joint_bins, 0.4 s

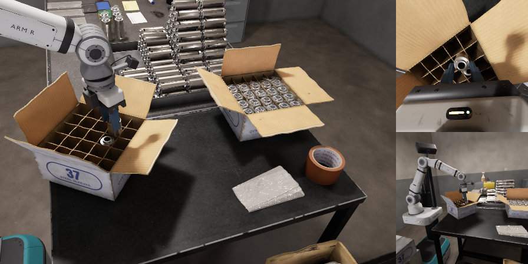R joints -97 25 94 2 56 161, -15 561 936, -4 8 -100, 91 42 0, 36. Torso joints 390. Camera 659 524 1498, -68 29 -67, 33 94 6

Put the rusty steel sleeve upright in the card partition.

128 132 133 128 119 128 62 128
